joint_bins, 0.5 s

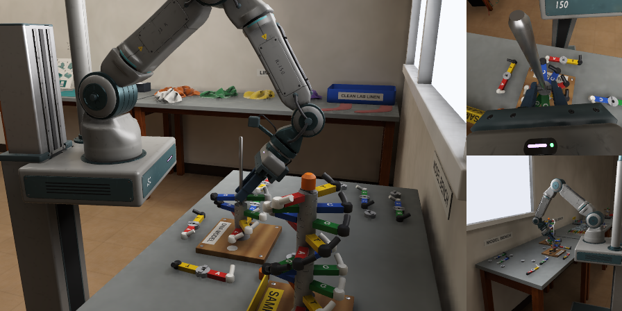R joints 10 44 -1 106 -11 69 -9, 404 -111 904, -64 -6 -76, -9 100 -1, 29. Torso joints 563. Base. Camera 489 -999 1253, -11 95 -28, 99 11 -1

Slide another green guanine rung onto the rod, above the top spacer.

128 132 128 127 128 125 129 1 128 128 128 128
